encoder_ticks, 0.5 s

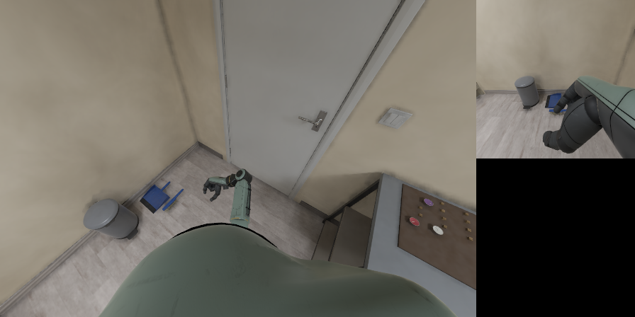R joints 26 12 76 52 -88 -37, 541 -2 768, -25 59 -77, 92 39 0, 26, tips 19 25 149, 19 88 150, 8 53 89, -13 48 80. Torso joints 661. Base. Head -20 52. Camera 100 -26 1635, 58 -21 -79, -34 -94 0
2341,2181,2907,2642,1047,1622,26,19,25,149,19,88,150,8,53,89,-13,48,80,661,0,0,2048,1820,2639

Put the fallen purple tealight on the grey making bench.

2342,2181,2908,2642,1048,1622,26,19,24,149,19,88,150,8,53,89,-13,48,80,661,141,0,2049,1821,2639
